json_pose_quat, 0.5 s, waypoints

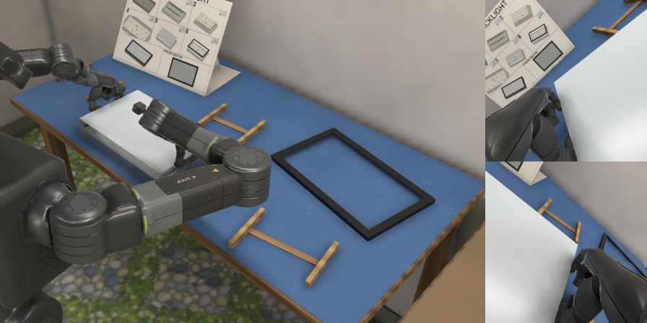R 537 -91 42, 2 -1 -100, 98 -21 2, 31, tips 15 15 107, 16 78 108, 6 44 74, -10 40 66, -21 39 59. L 613 268 42, 1 0 -100, -98 21 -1, 30, tips 15 -16 107, 16 -78 107, 7 -43 74, -10 -40 66, -21 -39 60. Base. Camera -390 -798 971, 67 40 -63, 52 -86 0
{"right": {"position": [0.537, -0.091, 0.042], "rotation": [0.009, 0.779, 0.627, 0.004], "gripper": 0.031, "thumb": [0.015, 0.015, 0.107], "index": [0.016, 0.078, 0.108], "middle": [0.006, 0.044, 0.074], "ring": [-0.010, 0.040, 0.066], "little": [-0.021, 0.039, 0.059]}, "left": {"position": [0.613, 0.268, 0.042], "rotation": [0.006, -0.629, 0.777, -0.004], "gripper": 0.030, "thumb": [0.015, -0.016, 0.107], "index": [0.016, -0.078, 0.107], "middle": [0.007, -0.043, 0.074], "ring": [-0.010, -0.040, 0.066], "little": [-0.021, -0.039, 0.060]}, "base": [0.000, 0.000, 0.000]}

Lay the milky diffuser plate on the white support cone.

{"right": {"position": [0.537, -0.087, 0.037], "rotation": [0.009, 0.777, 0.629, 0.004], "thumb": [0.018, 0.014, 0.106], "index": [0.016, 0.079, 0.108]}, "left": {"position": [0.613, 0.265, 0.035], "rotation": [0.001, -0.628, 0.778, 0.001], "thumb": [0.018, -0.015, 0.107], "little": [-0.021, -0.039, 0.059]}}
